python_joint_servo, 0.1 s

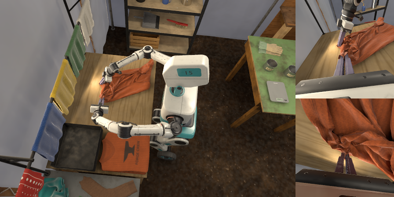R joints 80 29 -86 73 65 -61 31, 683 -154 818, 49 11 -86, -29 96 -5, 8. L joints 106 19 -148 67 -144 -44 60, 615 18 874, 18 -85 -50, -98 -16 -9, 5. Torso joints 282. Base. Camera 203 672 2304, 3 -46 -89, -98 -18 6
right.servo_j([1.403, 0.510, -1.505, 1.277, 1.132, -1.072, 0.544])
right.gripper.move(0.008)
left.servo_j([1.851, 0.327, -2.578, 1.175, -2.512, -0.768, 1.047])
left.gripper.move(0.005)
torso.move(0.282)
base.move(0.000, 0.000, 0.000)

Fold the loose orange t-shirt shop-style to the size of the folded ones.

right.servo_j([1.402, 0.508, -1.504, 1.271, 1.137, -1.073, 0.538])
right.gripper.move(0.009)
left.servo_j([1.850, 0.326, -2.579, 1.173, -2.512, -0.770, 1.048])
left.gripper.move(0.007)
